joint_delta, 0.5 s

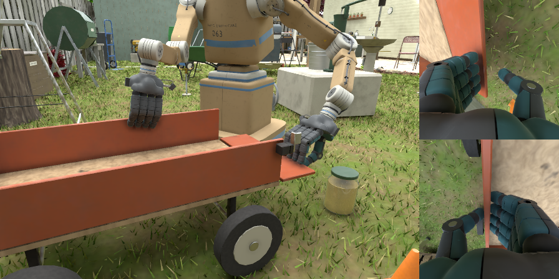R joints 68 -7 53 -10 -91 -37, 731 -12 387, 19 -9 -98, 50 87 1, 8, tips 0 -22 180, 43 11 183, 14 11 183, -14 11 183, -43 11 183. L joints -5 55 82 96 -38 -65, 457 530 267, 52 -29 -81, -69 41 -59, 44, tips 0 36 180, 43 -34 183, 14 -34 183, -14 -34 183, -43 -34 183. Torso joints 110. Camera 1434 791 681, -78 -53 -34, -57 82 0

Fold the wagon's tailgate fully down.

R516504523501463494518t500490500i500513500m500513500r500513500l500513500 L379494633189567793566t500536500i500466500m500466500r500466500l500466500
